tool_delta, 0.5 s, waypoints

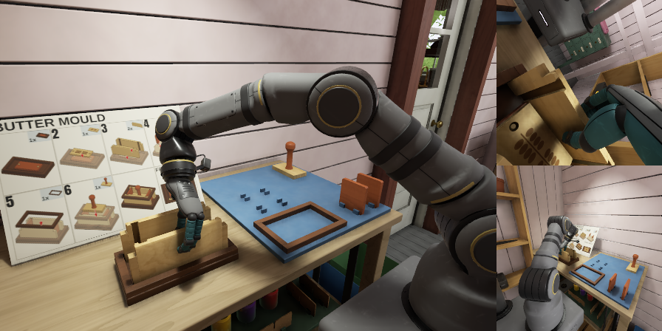R -119 310 419, -25 96 -14, 55 2 -83, 15, tips 13 24 105, 18 52 106, 4 52 106. Base. Camera 382, 0 35 94, 100 0 0

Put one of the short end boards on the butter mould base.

R499500498500500500509t500497500i500506500m500506500 B500500500
